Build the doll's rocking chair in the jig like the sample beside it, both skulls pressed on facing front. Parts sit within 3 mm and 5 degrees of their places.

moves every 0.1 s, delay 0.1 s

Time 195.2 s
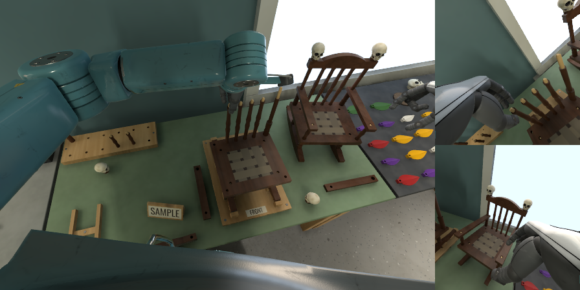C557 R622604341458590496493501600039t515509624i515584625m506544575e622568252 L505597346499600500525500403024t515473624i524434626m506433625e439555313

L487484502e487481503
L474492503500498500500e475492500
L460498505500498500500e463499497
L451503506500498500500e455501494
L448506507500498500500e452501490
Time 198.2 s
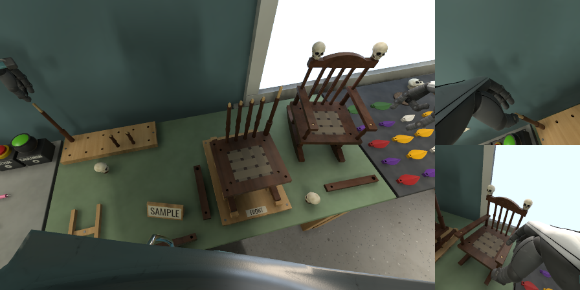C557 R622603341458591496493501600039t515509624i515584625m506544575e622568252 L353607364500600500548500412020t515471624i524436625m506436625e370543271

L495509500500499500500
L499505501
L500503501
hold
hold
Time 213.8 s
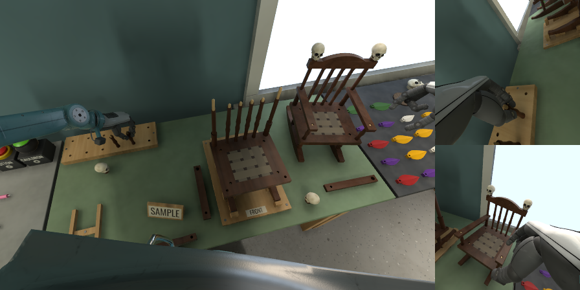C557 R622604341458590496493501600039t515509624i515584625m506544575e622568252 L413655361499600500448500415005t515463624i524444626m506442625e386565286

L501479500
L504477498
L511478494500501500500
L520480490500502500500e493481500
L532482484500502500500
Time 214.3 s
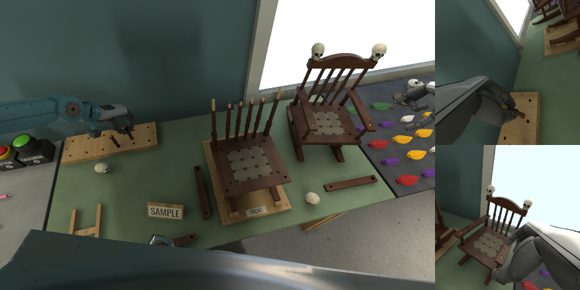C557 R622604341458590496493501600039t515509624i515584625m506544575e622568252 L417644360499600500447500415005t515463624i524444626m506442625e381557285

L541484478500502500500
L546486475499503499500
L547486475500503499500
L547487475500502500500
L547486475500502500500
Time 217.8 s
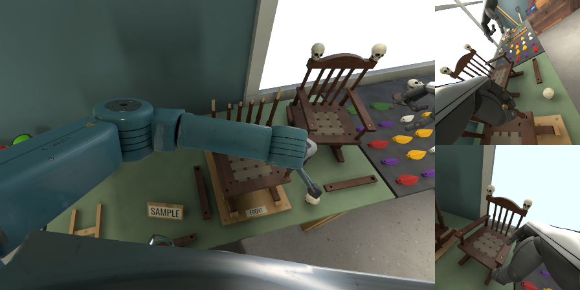C557 R622604341458590496493501600039t515509624i515584625m506544575e622568252 L549625313501600502427502431005t515463624i524444626m506442625e458572304

L500506501
L500506500e499509496
L500506500e499512494
L500506500e499510494
L500506500e500506496
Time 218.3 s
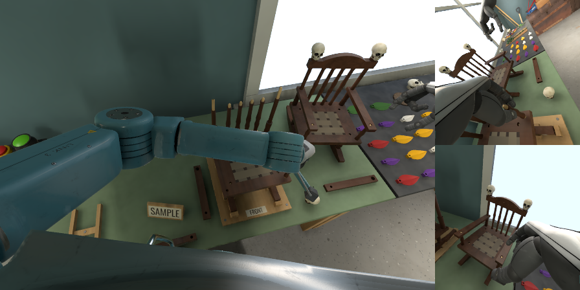C557 R622604341458590496493501600039t515509624i515584625m506544575e622568252 L549628314501600503427503431005t515463624i524444626m506442625e457575302

L500505500
hold
L500501500
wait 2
Lt500499500i500501500
Lt500501500i500499500m500500501
Lm500499500
Lt500502500i500498500m500498500
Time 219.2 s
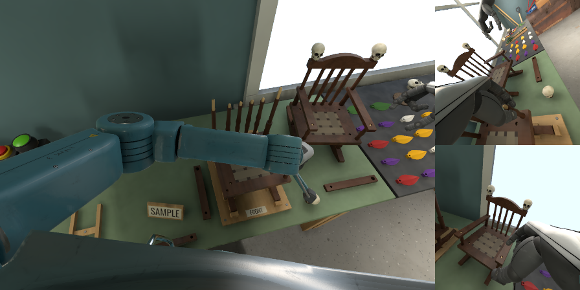C557 R622604341458590496493501600039t515509624i515584625m506544575e622568252 L549629314501600503427503431007t515464624i524443626m506441626e457577301

Lt500502500i500497500m500497499
Lt500503500i500497500m500497500
Lt500508500i500491500m500492500
Lm500494500
Lm500496500
Li500498500
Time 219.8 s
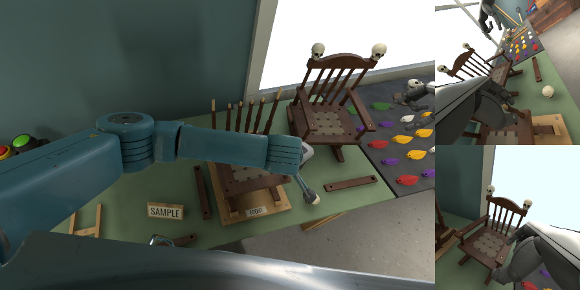C557 R622604341458590496493501600039t515509624i515584625m506544575e622568252 L549629314501600503427503431023t515472624i524434626m507433625e457577301

hold
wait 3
L500499500
L500498500
L500493500
L500487500
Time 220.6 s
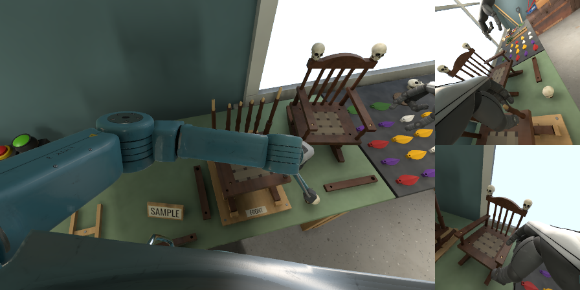C557 R622604341458590496493501600039t515509624i515584625m506544575e622568252 L549629314501600503427503431025t515473624i524433626m507433625e457577301

L499481500
L499476500
L494478501500499500500
L486484502
L474493504500499500500
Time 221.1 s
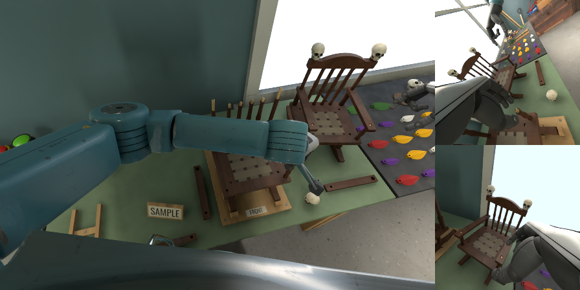C557 R622604341458590496493501600039t515509624i515584625m506544575e622568252 L546618314501600503428503431025t515473624i524433626m507433625e454573304

L460500506500498500500e462499507
L451505507500497500500
L447508508
L447510507499498501500t500499500i500501500m500501500
L447509507499498501500e448498494
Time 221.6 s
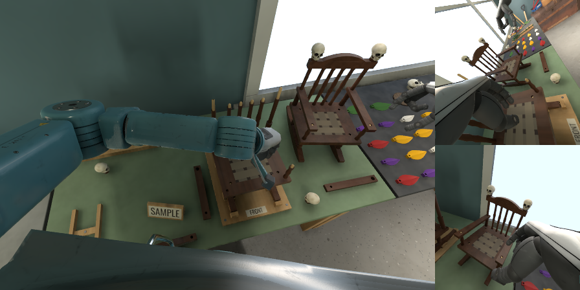C557 R622604341458590496493501600039t515509624i515584625m506544575e622568252 L521620317501600503431503428025t515473624i524433626m507433625e430574305

L446509507500497500500e448495491
L446508508500497500500
L447508509
L447507511500498501500
L447507513500497501500
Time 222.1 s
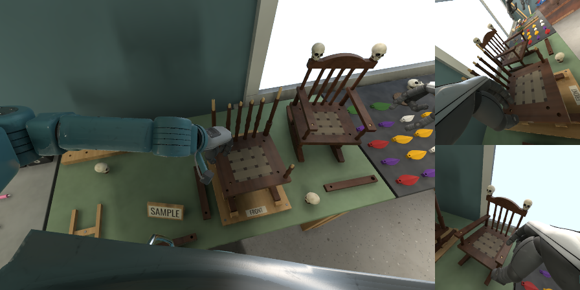C557 R622604341458590496493501600039t515509624i515584625m506544575e622568252 L495624321501600503433503426023t515472624i524434626m506434625e408571299

L448507515499497500500e459483479
L449508518499497500500e463481480
L449508520e468482479
L450509520500498501500e473483480
L450509520500497500500
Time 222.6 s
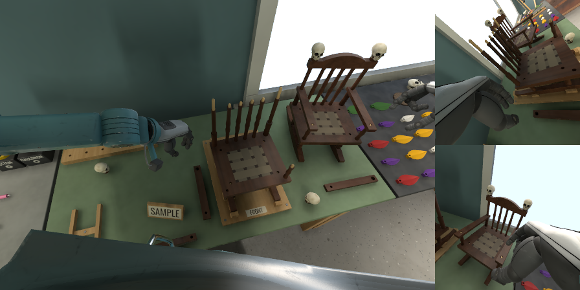C557 R622604341458590496493501600039t515509624i515584625m506544575e622568252 L465628331501600503437502422023t515472624i524434626m506434625e384561286

L450509520499497500500
L450509521499497501500
L450509522499497501500
L450509521500497500500
L450508520500497500500
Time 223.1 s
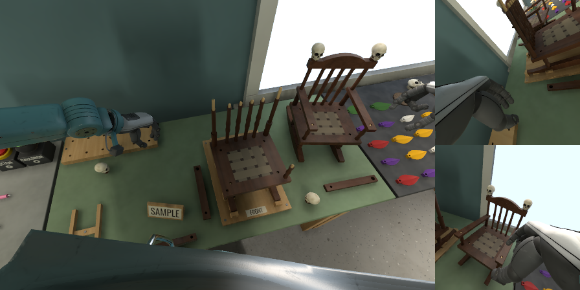C557 R622604341458590496493501600039t515509624i515584625m506544575e622568252 L438633342500600501442501419023t515472624i524434626m506434625e375554278

L450507521
L450507521499498501500
L450507521499497500500
L451508520500497500500
L452510520500498501500
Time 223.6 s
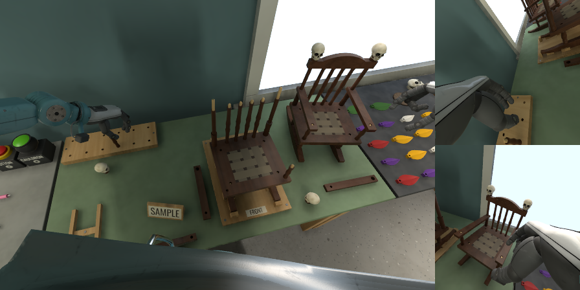C557 R622604341458590496493501600039t515509624i515584625m506544575e622568252 L411637353500600501446501416023t515472624i524434626m506434625e374552276

L461513516500498501500
L476513511500499500500
L488512505
L495509502
L498506501
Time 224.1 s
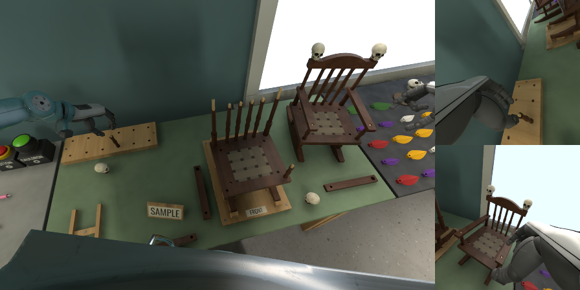C557 R622604341458590496493501600039t515509624i515584625m506544575e622568252 L399643358500600500447500415023t515472624i524434626m506434625e377558278

L500503500500499500500
hold
hold
hold
L500509500e503502504
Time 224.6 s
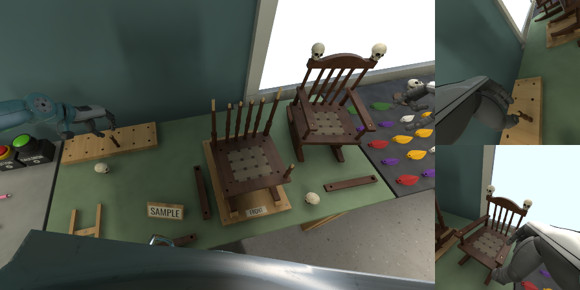C557 R622604341458590496493501600039t515509624i515584625m506544575e622568252 L399644358500600500448500415023t515472624i524434626m506434625e377558278

L500518500
L500522501
L500521500
L500517500
L500512500
